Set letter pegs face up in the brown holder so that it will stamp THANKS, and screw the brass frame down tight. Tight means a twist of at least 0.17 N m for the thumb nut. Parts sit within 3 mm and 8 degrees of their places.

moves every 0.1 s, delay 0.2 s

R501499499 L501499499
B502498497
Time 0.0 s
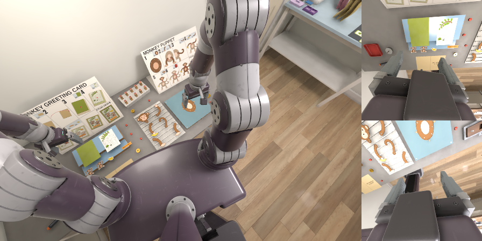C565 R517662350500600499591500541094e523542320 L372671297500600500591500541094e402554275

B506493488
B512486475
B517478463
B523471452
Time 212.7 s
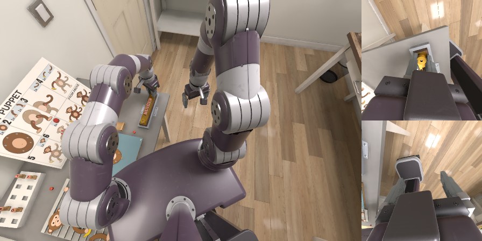C565 R517662350500600499591500541094e523542319 L459680374500600500578500438023e453583317

L500499498500555500500
L500499498500555500500
L499499498500555500500
L499499498500553500500
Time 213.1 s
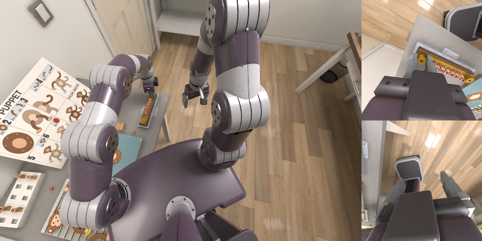C565 R517662350500600499591500541094e523542320 L459680374500600500498500400023e453583317

L500499499500488500500
L500499499500467500500
hold
hold
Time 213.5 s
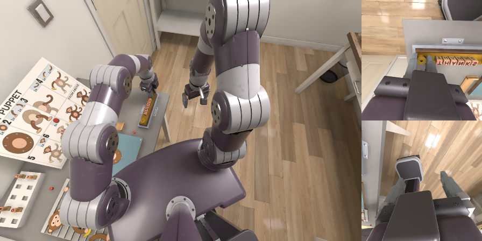C565 R517662350500600499591500541094e523542320 L459680374500600500475500403024e453583317

hold
L499499498500511500500
L499499498500521500500
L499499499500517500500
hold
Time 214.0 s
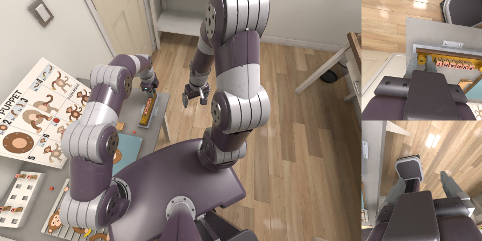C565 R517662350500600499591500541094e523542320 L459680375500600500472500404024e453584317

hold
hold
L500499498500501500514
hold
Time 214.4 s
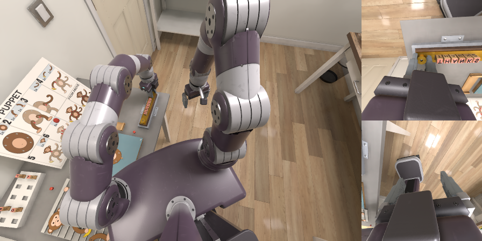C565 R517662350500600499591500541094e523542320 L459680375500600500458500409024e453584317

hold
hold
L499491499501500500522
L499478499
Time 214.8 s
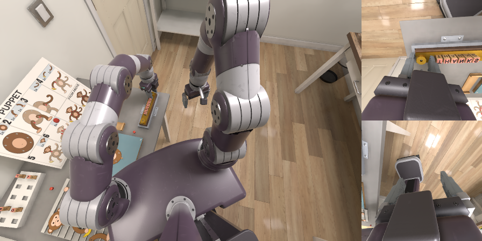C565 R517662350500600499591500541094e523542320 L459681374500600500458500409038e453584317

L499467496
L499457496
Re500501500 L500460497e499476495
L500469500
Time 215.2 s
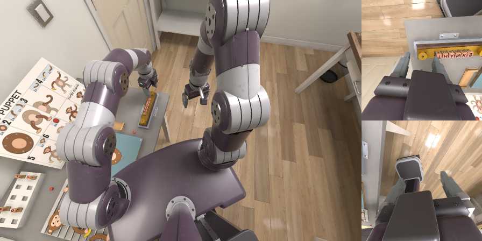C565 R517662350500600499591500541094e523542319 L459670374500600501458501409060e453578315

L500482499
L499492499
hold
hold
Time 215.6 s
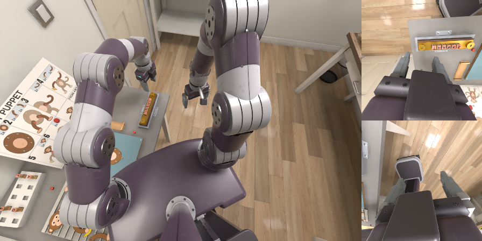C565 R517663350500600499591500541094e523543320 L459660375500600501458501409060e452570313

Le499498504
Le499498504
hold
hold
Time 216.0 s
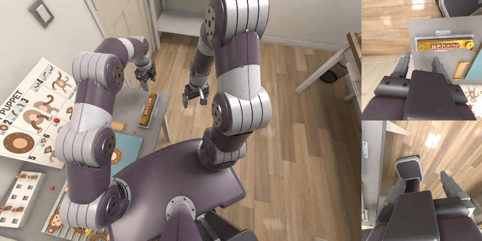C565 R517663350500600499591500541094e523543320 L459660374500600500458500409060e452570313

hold
hold
hold
hold
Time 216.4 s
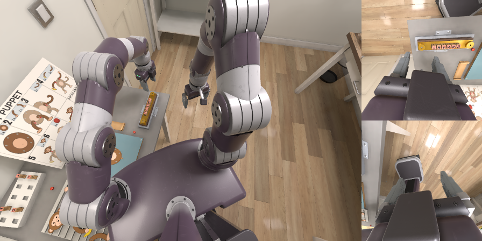C565 R517663350500600499591500541094e523543319 L459660375500600501458500409060e452570313

hold
hold
hold
hold
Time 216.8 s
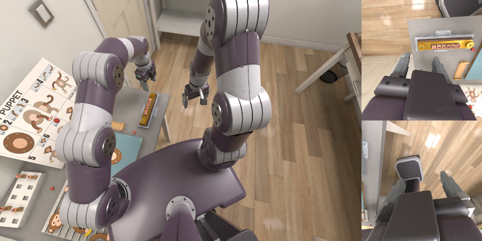C565 R517663350500600499591500541094e523543319 L459660375500600501458500409060e452570313

done
